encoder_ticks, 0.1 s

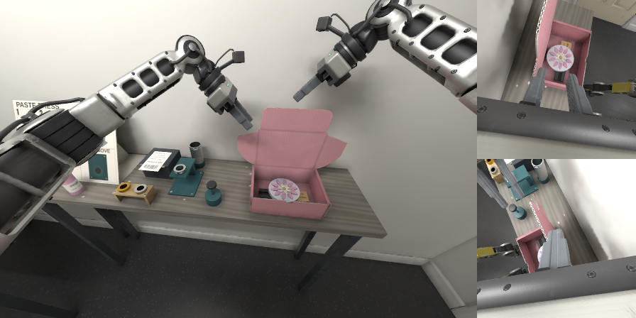R joints 98 28 -71 57 -71 85 -42, 596 -114 331, 16 59 -79, 96 -27 0, 0. L joints 85 25 -63 71 -74 81 -42, 543 25 273, 1 -66 -75, -100 -3 1, 32. Torso joints 439. Base. Head 6 39. Camera 125 9 474, 77 8 -63, 10 -100 0
3159,2368,1243,2693,1244,3015,1573,0,3015,2329,1327,2853,1205,2971,1569,32,439,0,0,2048,2113,2492

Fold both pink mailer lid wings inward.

3159,2369,1243,2694,1244,3015,1574,0,2993,2287,1321,2738,1201,2973,1455,32,440,0,0,2048,2113,2492
